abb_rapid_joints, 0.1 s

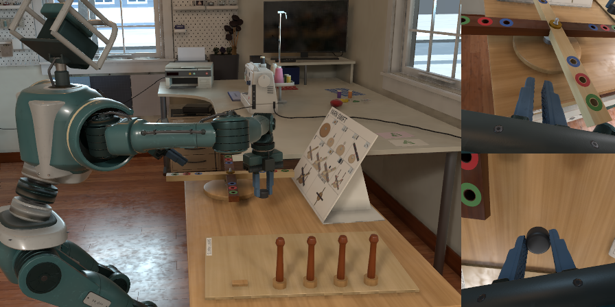R joints 96 51 -103 92 -87 82 -38, 500 -286 87, 0 -1 -100, 98 -21 1, 31. L joints 17 47 -27 121 -115 50 -14, 462 121 87, 50 -69 -52, -80 -59 1, 12. Torso joints 264. Base. Camera -391 -1362 625, 56 78 -29, 81 -59 -1
T_ROB_R: MoveAbsJ [96.0,51.3,-102.9,91.9,-87.3,82.1,-37.7], vmax, fine, tool0;
T_ROB_R: g_MoveTo 30.7;
T_ROB_L: MoveAbsJ [17.5,46.5,-26.7,121.4,-114.9,50.2,-13.6], vmax, fine, tool0;
T_ROB_L: g_MoveTo 11.8;
Set_torso [264.5];
Set_base [0.0,0.0,0.0];

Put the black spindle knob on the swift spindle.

T_ROB_R: MoveAbsJ [95.4,42.5,-102.1,86.2,-86.2,82.2,-38.2], vmax, fine, tool0;
T_ROB_R: g_MoveTo 0.0;
T_ROB_L: MoveAbsJ [16.9,46.4,-26.8,121.0,-114.9,49.6,-14.3], vmax, fine, tool0;
Set_torso [269.1];
